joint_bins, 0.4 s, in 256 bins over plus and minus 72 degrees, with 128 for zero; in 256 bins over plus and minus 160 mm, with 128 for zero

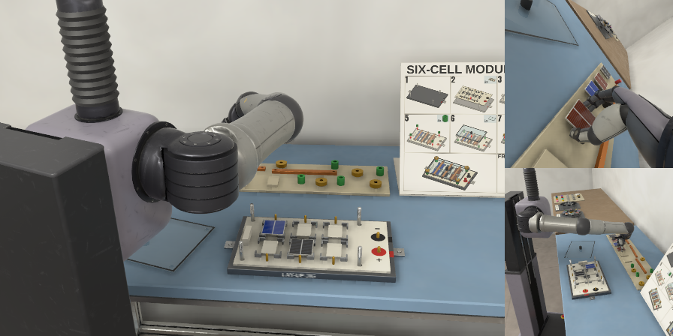R joints 86 1 71 48 140 61 99, 519 134 22, -1 2 -100, -34 94 2, 41, tips 12 11 104, 20 64 106, 6 64 105, -8 34 52. Torso joints 793. Base. Camera -557 -611 694, 77 45 -45, 48 -87 -5

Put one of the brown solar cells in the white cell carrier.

136 133 129 137 129 130 134 81 128 128 128 128 128 128 128 128 128 128 129 127 128 128 128 128
